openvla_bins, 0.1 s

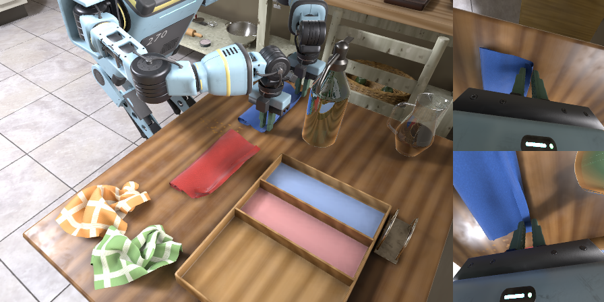R 121 -79 1013, 0 71 70, 79 43 -44, 14. L 252 -202 1134, 1 70 71, 79 43 -43, 14. Base. Camera 1446, 0 -71 -71

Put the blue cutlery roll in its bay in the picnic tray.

128 128 128 128 128 128 33 128 128 128 128 128 128 32 128 128 128
